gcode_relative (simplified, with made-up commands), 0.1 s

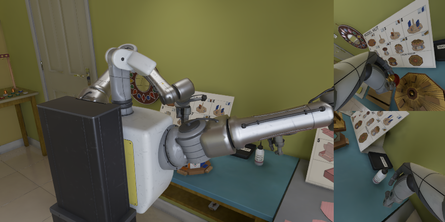R 576 -402 96, 0 0 -100, 82 58 0, 8, tips 17 33 122, 18 68 124, 7 47 80, -11 44 71. L 476 -10 192, 1 0 -100, -85 -53 -1, 18, tips 16 -32 134, 26 -66 135, 6 -65 135, -11 -47 60. Base. Camera -507 -497 650, 81 48 -33, 50 -86 -3

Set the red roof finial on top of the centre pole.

T1 G91 G1 X0.0 Y0.0 Z0.0 A0.0 B0.0 C0.0 S8.2
T2 G91 G1 X-6.5 Y-12.6 Z2.3 A0.0 B0.0 C0.0 S2.5
